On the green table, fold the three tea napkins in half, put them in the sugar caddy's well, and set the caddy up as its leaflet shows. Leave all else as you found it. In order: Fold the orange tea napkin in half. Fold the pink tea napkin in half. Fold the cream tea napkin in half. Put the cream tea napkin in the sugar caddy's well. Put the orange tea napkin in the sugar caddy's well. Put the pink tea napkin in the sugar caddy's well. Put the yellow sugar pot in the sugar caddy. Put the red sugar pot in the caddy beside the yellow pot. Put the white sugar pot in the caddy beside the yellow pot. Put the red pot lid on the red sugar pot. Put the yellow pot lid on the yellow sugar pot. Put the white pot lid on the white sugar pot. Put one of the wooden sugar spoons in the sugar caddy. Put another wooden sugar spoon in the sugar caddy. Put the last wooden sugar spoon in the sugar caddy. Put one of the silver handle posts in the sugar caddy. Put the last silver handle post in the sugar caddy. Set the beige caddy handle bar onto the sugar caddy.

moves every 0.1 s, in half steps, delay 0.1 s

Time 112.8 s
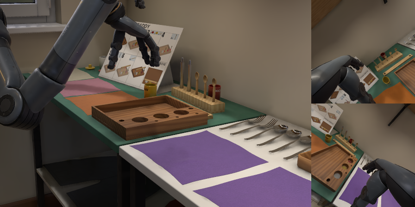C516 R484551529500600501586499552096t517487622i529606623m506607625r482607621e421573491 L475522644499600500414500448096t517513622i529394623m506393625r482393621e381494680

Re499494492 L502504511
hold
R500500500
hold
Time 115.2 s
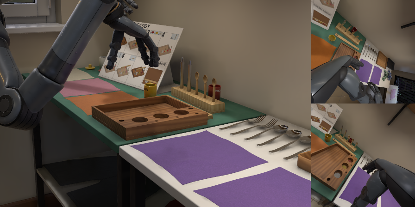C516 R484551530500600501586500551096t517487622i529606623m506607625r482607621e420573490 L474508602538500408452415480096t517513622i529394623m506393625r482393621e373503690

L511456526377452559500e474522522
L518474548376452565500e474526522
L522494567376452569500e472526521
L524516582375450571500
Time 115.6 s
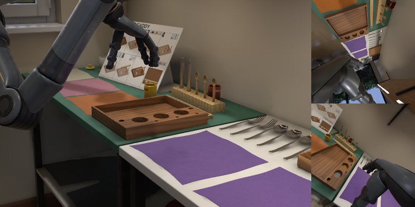C516 R484551530500600501586500551096t517487622i529606623m506607625r482607621e420573490 L479499611578458453487416553096t517513622i529394623m506393625r482393621e367508694

L520544589377450573500
L514568592377448573500
L505586592381444570500
L494604588388442567500
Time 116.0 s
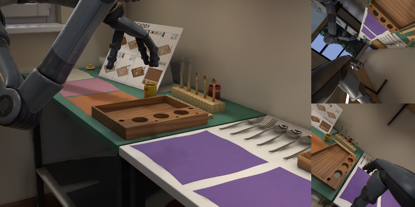C516 R484551530500600501586500551096t517487622i529606623m506607625r482607621e420573490 L483511632599496516484486598096t517513622i529394623m506393625r482393621e361512698

L481616580395440564500e471518513
L467622571402438559500e472506509
L456622561411436555500e472508511
L446618551421436553500e476508508
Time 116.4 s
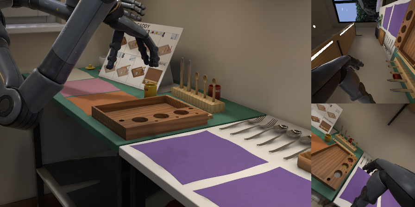C516 R484551530500600501586500551096t517487622i529606623m506607625r482607621e420573490 L478536648577553535443534574096t517513622i529394623m506393625r482393621e354516701

L437614541432438549500e479510506
L433604532441440544500e479508506
L432592526450444540500e479506506
L433580520461448536500e483504505
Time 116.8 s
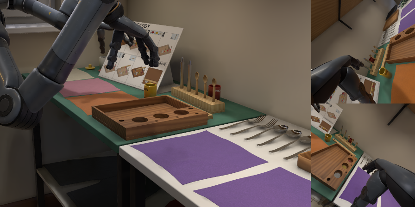C516 R484551530500600501586500551096t517487622i529606623m506607625r482607621e420573490 L462564658531593519405529512096t517513622i529394623m506393625r482393621e349519703

L439568513470454531500e489504502
L448552509477462524500e492502501
L456542506484470521500
L466530506489478516500
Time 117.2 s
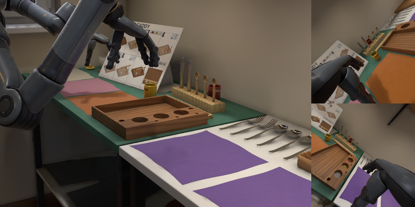C516 R484551530500600501586500551096t517487622i529606623m506607625r482607621e420573490 L448578660506600504403507476096t517513622i529394623m506393625r482393621e346520703

L479516502492488509500
L490506500497494504500
hold
hold
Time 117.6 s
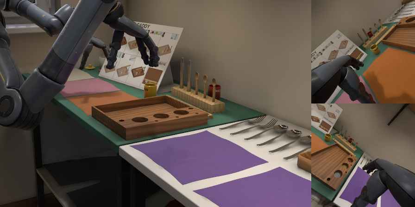C516 R484551530500600501586500551096t517487622i529606623m506607625r482607621e420573490 L443582660500600500406500467096t517513622i529394623m506393625r482393621e345520704

hold
R500500502500498500500
R499500508500494500500e494494497
R498498520500488498500e495492495
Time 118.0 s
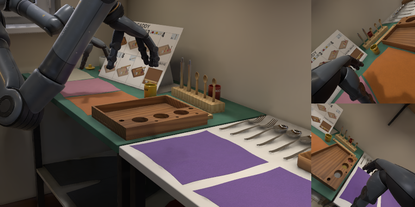C516 R484551531500600501585500552096t517487622i529606623m506607625r482607621e420573490 L444582660500600500405500467096t517513622i529394623m506393625r482393621e345520704

R498498532503480496500e501492496
R496498544505470495500e507496497
R493498558505462493500e508494499
R489496569508454491500e510492502
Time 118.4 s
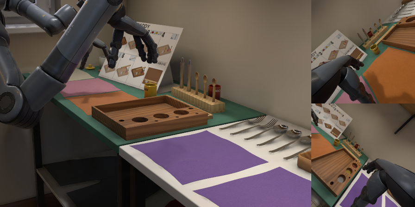C516 R484551539503600503574496567096t517487622i529606623m506607625r482607621e420572489 L444582660500600500405500467096t517513622i529394623m506393625r482393621e345520704

R484496576512450492500e512492502 L500500502
R476494585516444493500e514492503
R471490592520440491500e516490503 L500500500
R466488595526440491500e515490505
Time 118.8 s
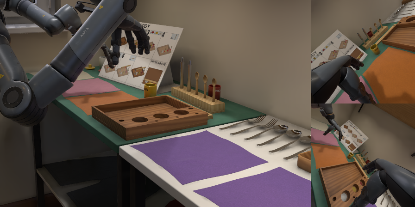C516 R480549556506599514543485589096t517487622i529606623m506607625r482607621e423569489 L444582660500600500405500467096t517513622i529394623m506393625r482393621e345520704

R460486594532440494500e515490505
R458480594537442497500e517488505
R459476590541446499500e519488506
R464474585546454502500e517488505
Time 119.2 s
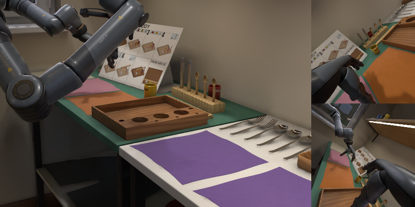C516 R472545578500592538500462592096t517487622i529606623m506607625r482607621e427567490 L444582660500600500405500467096t517513622i529394623m506393625r482393621e345520704

R473472580550464507500e515488505
R486472575551474511500e517486505
R505478570550486515500e517484505
R524484569545498519500e517484505
